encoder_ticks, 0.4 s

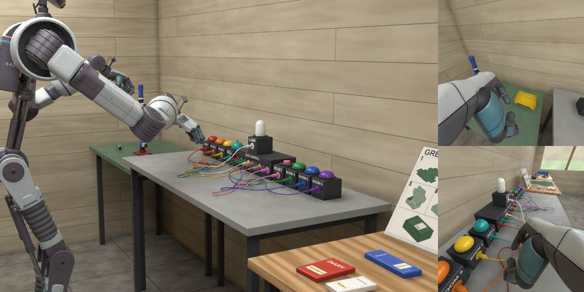R joints 63 9 -65 83 6 -113 147, 762 23 103, 47 7 -88, 5 -100 -6, 10, tips 24 37 134, 26 80 136, 9 55 92. L joints 11 51 26 117 48 -80 55, 595 554 301, 30 -36 -88, -76 -64 0, 10, tips 24 -37 133, 26 -80 135, 9 -54 93. Torso joints 540. Base. Camera -360 -2345 553, 45 87 -17, 89 -46 -1
2764,2152,1303,2995,2117,765,3726,10,24,37,134,26,80,136,9,55,92,2171,2624,2340,3380,2592,1143,2669,10,24,-37,133,26,-80,135,9,-54,93,540,0,0,2048

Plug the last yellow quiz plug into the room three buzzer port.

2778,2248,1259,3180,2147,797,3622,10,24,37,134,26,80,136,9,55,92,2173,2625,2341,3381,2592,1142,2670,10,24,-36,133,26,-80,135,8,-55,92,539,0,0,2048
